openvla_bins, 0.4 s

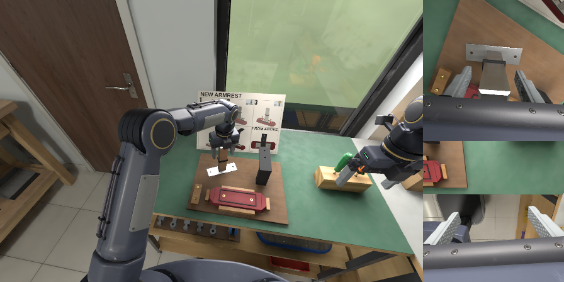R 405 111 478, 0 70 71, 100 5 -4, 110. L 49 55 773, 0 70 71, 96 -20 20, 70. Base. Camera 719, 0 -70 -71

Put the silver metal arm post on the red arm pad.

128 128 128 128 128 128 255 128 128 128 128 128 128 37 128 128 128
